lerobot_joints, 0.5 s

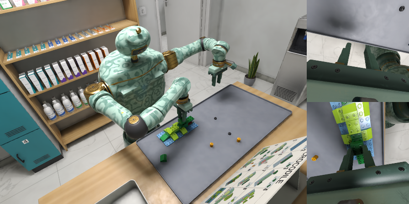R joints 102 0 -85 104 -131 118 -22, 383 74 888, 0 -1 -100, -100 7 0, 25. L joints 122 93 -91 132 -126 129 -11, 357 398 941, 0 0 -100, -7 -100 0, 35. Torso joints 201. Base. Camera 855 -390 1542, -66 42 -62, 61 78 -13
{"right_j1.pos": 102.5, "right_j2.pos": -0.4, "right_j3.pos": -84.6, "right_j4.pos": 103.9, "right_j5.pos": -131.1, "right_j6.pos": 118.5, "right_j7.pos": -21.7, "right_grip.pos": 22, "left_j1.pos": 122.2, "left_j2.pos": 93.0, "left_j3.pos": -91.1, "left_j4.pos": 131.6, "left_j5.pos": -125.9, "left_j6.pos": 129.0, "left_j7.pos": -10.7, "left_grip.pos": 31, "t1.pos": 201.0, "forward.pos": 0.0, "left.pos": 0.0, "turn_left.pos": 0.0}

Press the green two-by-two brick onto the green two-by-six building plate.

{"right_j1.pos": 101.1, "right_j2.pos": 0.1, "right_j3.pos": -85.4, "right_j4.pos": 104.7, "right_j5.pos": -132.0, "right_j6.pos": 117.1, "right_j7.pos": -21.2, "right_grip.pos": 0, "left_j1.pos": 122.2, "left_j2.pos": 93.0, "left_j3.pos": -91.1, "left_j4.pos": 131.6, "left_j5.pos": -125.8, "left_j6.pos": 129.0, "left_j7.pos": -10.6, "left_grip.pos": 31, "t1.pos": 201.0, "forward.pos": 0.0, "left.pos": 0.0, "turn_left.pos": 0.0}
